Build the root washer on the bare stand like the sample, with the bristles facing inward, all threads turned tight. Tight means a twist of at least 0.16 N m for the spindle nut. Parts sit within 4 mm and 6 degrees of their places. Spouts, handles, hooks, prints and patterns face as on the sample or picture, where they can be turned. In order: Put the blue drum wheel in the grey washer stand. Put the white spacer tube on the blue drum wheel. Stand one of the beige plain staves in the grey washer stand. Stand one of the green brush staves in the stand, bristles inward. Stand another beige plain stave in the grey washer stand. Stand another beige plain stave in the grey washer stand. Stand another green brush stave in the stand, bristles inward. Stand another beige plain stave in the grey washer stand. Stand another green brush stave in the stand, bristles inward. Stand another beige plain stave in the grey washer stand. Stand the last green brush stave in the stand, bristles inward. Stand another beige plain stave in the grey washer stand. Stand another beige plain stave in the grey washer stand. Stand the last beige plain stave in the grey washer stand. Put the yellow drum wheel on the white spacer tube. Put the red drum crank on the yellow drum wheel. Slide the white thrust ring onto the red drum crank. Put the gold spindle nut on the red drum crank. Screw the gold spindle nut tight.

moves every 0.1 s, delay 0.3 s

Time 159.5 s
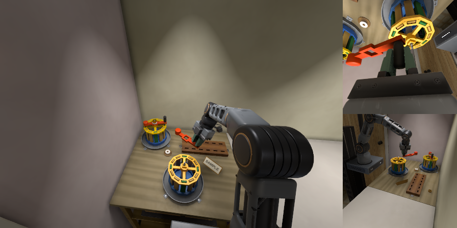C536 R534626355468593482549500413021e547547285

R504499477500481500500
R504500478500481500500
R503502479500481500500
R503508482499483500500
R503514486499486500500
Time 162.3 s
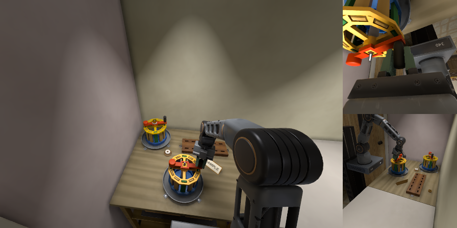C536 R537641334485593466593501463021e545546282

hold
hold
R501500500
hold
hold
R501500500500500500513
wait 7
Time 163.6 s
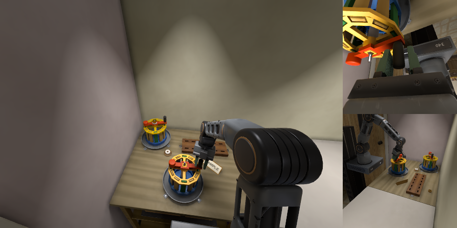C536 R538641334485593466593501463034e545546282

R500493500
R500486500
R499475500
R498467502501501499520
R493464508502503499500
R487467516503505498500
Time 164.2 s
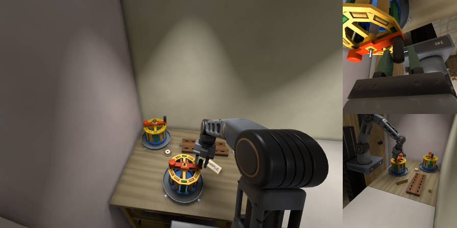C536 R538638334485593466593501463034e545545281

R479477527504507497500
R473489536506510497500
R469501540506511497500
R469510540506511496500
R471522537506510496500
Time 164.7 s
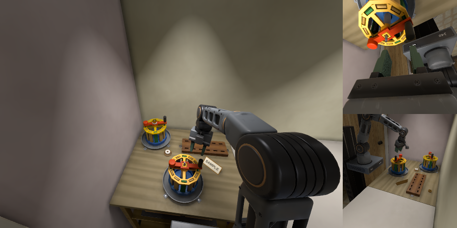C536 R531622343486595473589500455046e544544277

R474531534506509496500
R476539531505509496500
R478544529505508496500
R479547528505508497500
R479547528505508497500
